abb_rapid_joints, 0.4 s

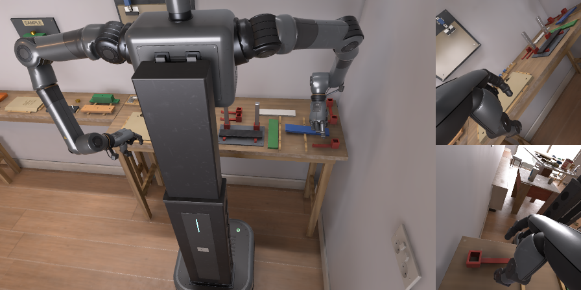R joints 46 75 -104 69 -73 68 23, 297 -505 893, -2 -29 -96, -93 35 -9, 40, tips 16 8 123, 27 84 125, 6 44 75, -13 40 67. L joints 14 89 -123 109 -99 -69 149, 102 303 943, 30 -7 -95, -86 41 -30, 32, tips 17 -13 123, 26 -79 125, 6 -44 75, -13 -40 67. Torso joints 872. Base. Camera -735 -212 1772, 72 13 -68, 11 -99 -7
T_ROB_R: MoveAbsJ [46.3,75.0,-103.5,68.8,-73.1,68.0,23.3], vmax, fine, tool0;
T_ROB_R: g_MoveTo 39.6;
T_ROB_R: Set_thumb [16.4,7.9,123.2];
T_ROB_R: Set_index [26.9,84.0,124.5];
T_ROB_R: Set_middle [5.6,44.0,74.6];
T_ROB_R: Set_ring [-13.1,40.0,66.5];
T_ROB_L: MoveAbsJ [13.5,89.3,-122.6,109.5,-98.7,-69.4,149.2], vmax, fine, tool0;
T_ROB_L: g_MoveTo 31.7;
T_ROB_L: Set_thumb [16.7,-13.3,123.4];
T_ROB_L: Set_index [26.5,-79.3,124.8];
T_ROB_L: Set_middle [5.6,-43.8,75.1];
T_ROB_L: Set_ring [-13.1,-40.1,66.7];
Set_torso [871.9];
Set_base [0.0,0.0,0.0];

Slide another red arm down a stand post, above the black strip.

T_ROB_R: MoveAbsJ [46.9,69.8,-106.6,63.0,-81.0,69.2,18.1], vmax, fine, tool0;
T_ROB_R: g_MoveTo 39.8;
T_ROB_R: Set_thumb [15.8,7.8,123.2];
T_ROB_R: Set_index [27.4,84.2,124.5];
T_ROB_R: Set_middle [5.6,44.0,74.7];
T_ROB_R: Set_ring [-13.2,40.1,66.4];
T_ROB_L: Set_thumb [16.6,-13.2,123.8];
T_ROB_L: Set_index [26.5,-79.8,124.8];
T_ROB_L: Set_middle [5.6,-43.8,75.2];
T_ROB_L: Set_ring [-13.3,-40.1,66.1];
